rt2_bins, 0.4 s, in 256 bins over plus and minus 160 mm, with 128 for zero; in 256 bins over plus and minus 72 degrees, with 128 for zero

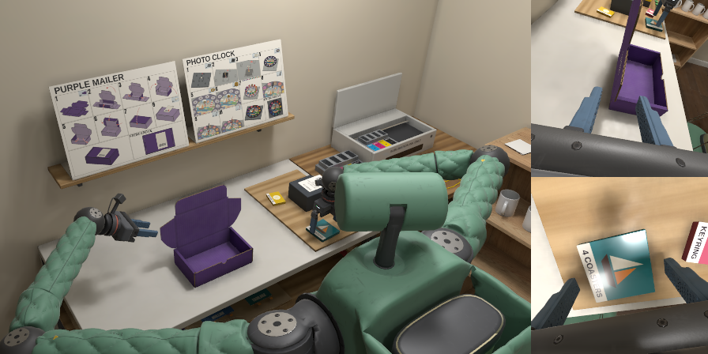R 670 -428 51, 9 1 -100, 6 -100 0, 110. L 830 186 183, -2 -87 -50, -100 0 4, 45. Base. Camera -456 706 1285, 67 -50 -55, -58 -81 4

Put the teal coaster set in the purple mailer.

0 129 128 127 128 128 128 0 129 128 127 128 128 128 151 128 128 128
